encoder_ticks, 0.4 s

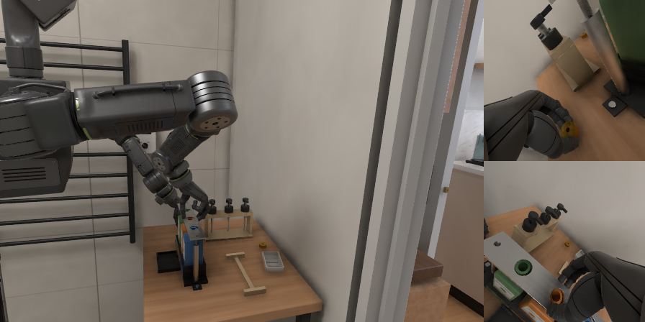R joints 102 13 -123 117 56 -68 123, 426 1 145, -14 5 -99, 98 -11 -14, 31, tips 14 15 104, 19 58 105, 5 58 105, -9 36 47, -18 35 43. L joints 71 54 -117 110 14 -45 89, 464 211 14, 0 0 -100, -99 16 0, 17, tips 13 -24 105, 20 -54 105, 6 -53 105, -9 -36 47, -19 -35 43. Torso joints 785. Base. Camera 156 -821 517, 45 86 -23, 89 -45 4
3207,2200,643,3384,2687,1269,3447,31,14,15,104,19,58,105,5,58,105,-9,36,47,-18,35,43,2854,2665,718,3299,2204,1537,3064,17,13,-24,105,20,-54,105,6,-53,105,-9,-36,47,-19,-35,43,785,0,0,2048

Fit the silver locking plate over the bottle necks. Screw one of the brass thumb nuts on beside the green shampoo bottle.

3201,2195,643,3376,2687,1266,3452,16,14,37,98,18,50,103,4,49,102,-9,36,47,-18,34,43,2854,2665,718,3298,2204,1537,3065,2,16,-45,97,18,-41,101,5,-44,101,-9,-36,46,-18,-35,43,785,0,0,2048
